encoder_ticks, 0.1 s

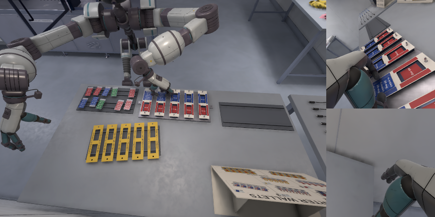R joints 131 45 -79 78 -122 87 -120, 948 -356 160, 0 0 -100, 86 -51 0, 119, tips 21 -14 152, 30 130 154, 6 130 155. L joints 150 42 -116 115 84 -107 149, 679 233 29, -3 -1 -100, -15 -99 1, 22, tips 24 -28 134, 25 -88 136, 9 -54 88. Torso joints 274. Base. Camera 1284 214 761, -57 2 -82, 8 100 -3
3542,2555,1151,2934,656,3043,686,119,21,-14,152,30,130,154,6,130,155,3750,2523,733,3360,3009,836,3740,22,24,-28,134,25,-88,136,9,-54,88,274,0,0,2048

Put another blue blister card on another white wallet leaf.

3542,2555,1151,2934,656,3043,686,119,21,-14,152,30,130,154,6,130,155,3749,2523,733,3360,3009,836,3740,23,24,-28,134,25,-87,136,9,-54,92,274,0,0,2048
